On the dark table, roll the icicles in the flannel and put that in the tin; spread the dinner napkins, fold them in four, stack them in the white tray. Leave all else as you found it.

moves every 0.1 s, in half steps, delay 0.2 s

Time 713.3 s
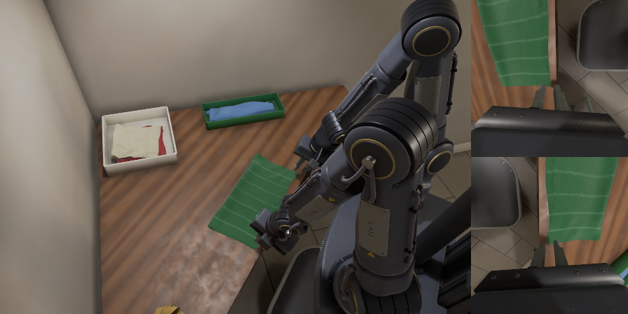C552 R558711407476597510410474536017e594579395 L525711345480597516576526441017e555579322

hold
R490498503496502497540 L493500508498498497540
R477500508493504492540 L483500519497496490540e499508523
R462502514489508488540 L469500531497492483540e492514532
R452502517487510484540 L461502537496490477540
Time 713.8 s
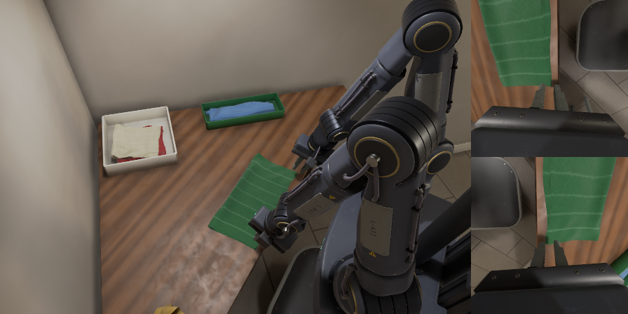C552 R556711407478597508410477537017e594580397 L524711346482597515578523441017e555580323

R447500520483512482540 L459502541495488475540
R450502517483512482540 L462502539495490478529
R459508513488508486530 L468508534497492481500
R469516510493506492500 L477514524498494488500
R476524506 L483522519
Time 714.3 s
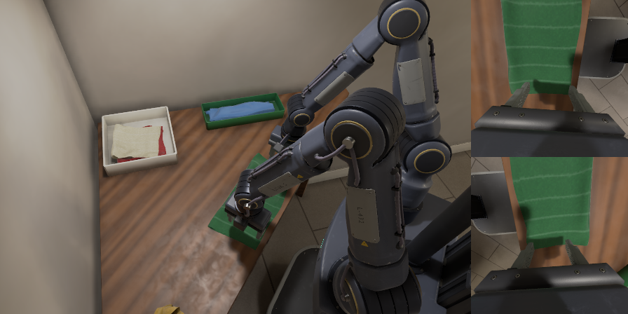C552 R542712413495600495413498548078e588588416 L513712358503600509586502449080e549587336

R484528504499500498500 L489528513
R490524503 L493524508
R497518502 L497518504
R500514500 L500514500
R500512500 L502514499
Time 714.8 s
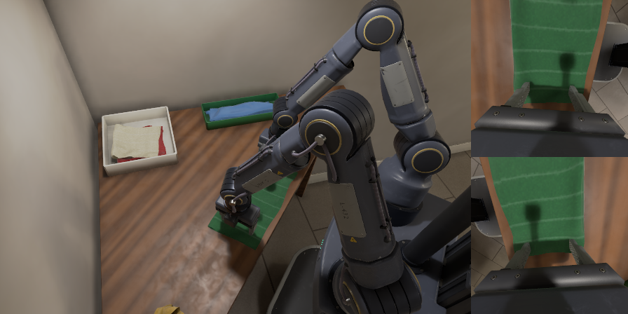C552 R538719414497600494413501549079e580593419 L510719361505599509587500450080e543592341

hold
R502502499
hold
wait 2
R491502505500494500500e491506500 L500502500502494499500
R477504513500486500500 L501502502502486499500
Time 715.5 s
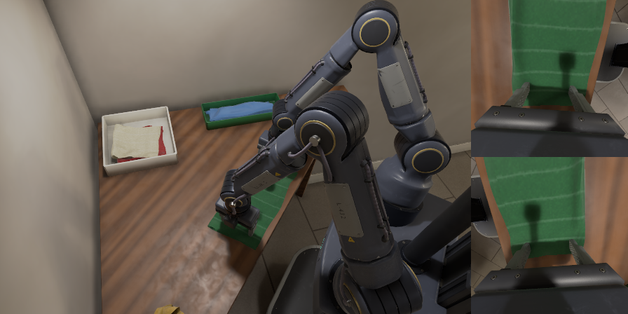C552 R538720414497600494413500549079e579594419 L510720361505599509587500450080e542593341

R466504517500480500500 L500502504500480500500e509506516
R461504520500476500500 L500504504500476500500
R457504522500476500500 L501504506500474500500
R455504523500474500500 L504504507500472500500
R457504522500474500500 L507504508500472500500
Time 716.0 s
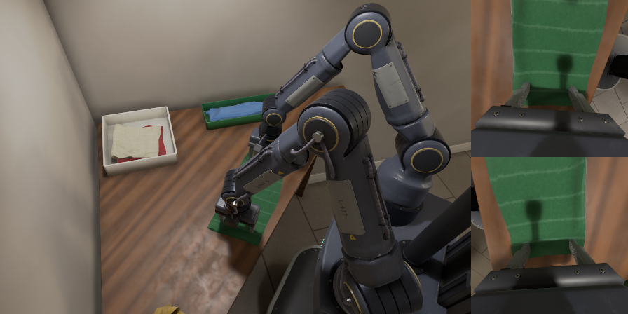C552 R530720418498600494406500535079e577597421 L509720362504599510593500464080e543594343

R457504522498474501500 L509504511500472500500
R457504522498472501500 L511504512500474500500
R459504521500472500500 L512504514500474500500
R457504517500474500500 L514504513500474500500
R458504514500474500500 L516504512500472500500
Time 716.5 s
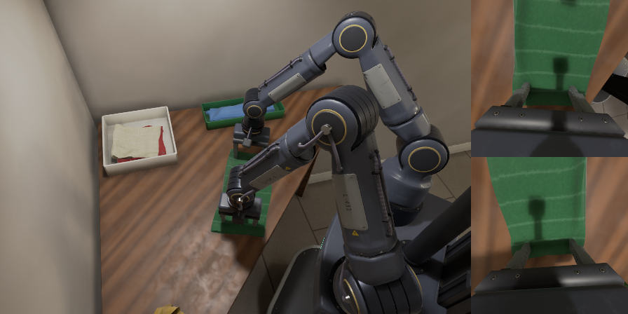C552 R516720425500600493400500508079e571606428 L511720366501599510600500491080e548594348

R459504509500472500500 L516504512500472500500e527508519
R463504504500474500500 L517504511500474500500e527508519
R464504502500474500500 L518502508502474499500e523506517
R464504497500474500500 L518502508502472499500e522504515
R465504494500472500500 L518504508500472500500
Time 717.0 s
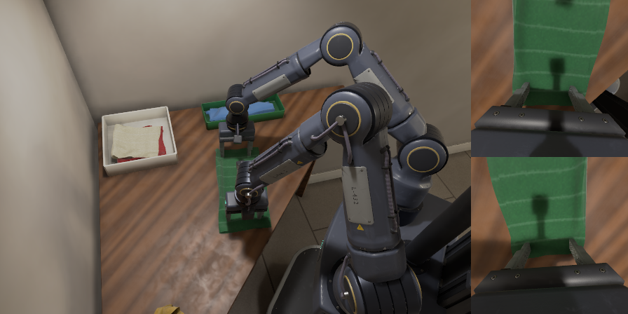C552 R506720427501600493401500486079e567612429 L515720369499599510599500513080e554595351

R464504493500472500500 L521504509500474500500
R467504491500474500500 L521504509500474500500
R470504487500474500500 L521504509500472500500
R471504484501472502500 L522504511500472500500
R471504484501472502500 L522504511500474500500
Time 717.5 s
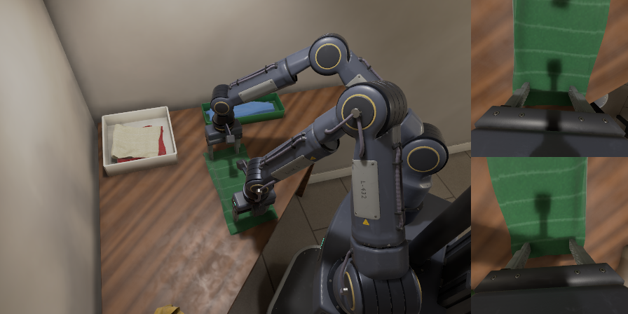C552 R496720426503600493408500460079e561620428 L520720371496599509592500540080e564596356

R474504482500472500500 L522504511500474500500
R475504480500472500500 L522504511500472500500
R478504478500474500500 L525504511500472500500
R479504475500474500500 L524504510500474500500e540514514
R482504471500472500500 L523502508500474500500e540516514
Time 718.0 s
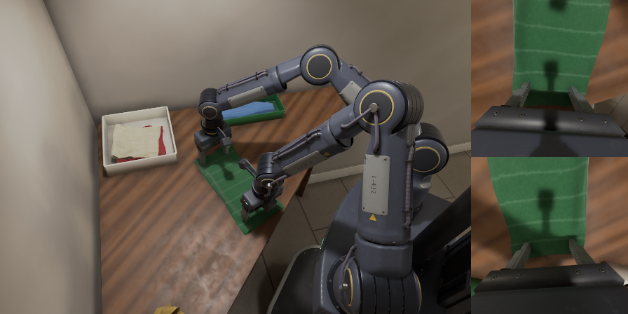C552 R489720422504600495421500439079e556626425 L525720375494599508579500562080e573598359

R484504468500472500500 L524504510500472500500e539514513
R487504468500474500500 L523504508500474500500e538514511
R489504467500474500500 L524502507500474500500
R493504467500474500500 L525504504500474500500
R500504470500474500500 L523504501500476500500
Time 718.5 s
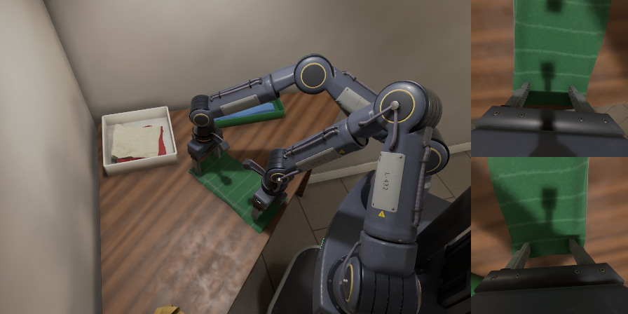C552 R484720415505600496436500423079e553629421 L530720377492599506563500577080e582601361

R509504470499482498500 L529502495497484495500
R519504469 L535502490495494491500
R527504471 L533502486495498491500
R529504477 L531502485495498491500
R520504487 L521502488496500493500
